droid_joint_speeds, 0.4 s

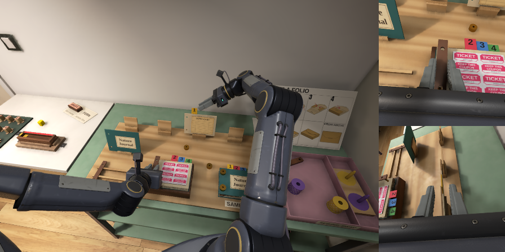R joints 28 48 -4 52 41 83 90, 616 -351 188, 30 77 -57, 82 -52 -26, 24. L joints -3 50 36 128 38 -48 118, 442 -60 109, 67 -42 -61, -53 -85 0, 18. Torso joints 497. Base. Camera 47 -35 713, 64 -29 -71, -41 -91 0

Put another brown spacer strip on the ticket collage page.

[-0.07, 0.04, 0.01, 0.09, 0.01, -0.14, -0.02, 0.79, 0.03, 0.13, -0.03, -0.01, -0.14, -0.08, 0.05, 0.86, 0.000, 0.000, 0.000, 0.000]
